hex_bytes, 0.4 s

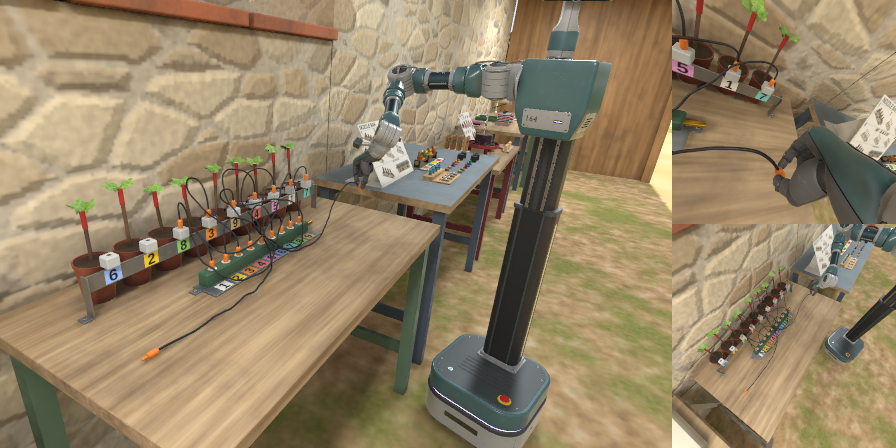R 109 398 1394, 0 100 1, -52 0 85, 2, tips 15 35 123, 16 59 125, 7 45 63, -11 43 56, -22 41 51. Base. Camera 558, 2 37 93, 100 -6 0

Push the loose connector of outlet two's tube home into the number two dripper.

8A986C6B7719CEBBE2FFF80181D8028047EF804800800800800800800800800800800800800
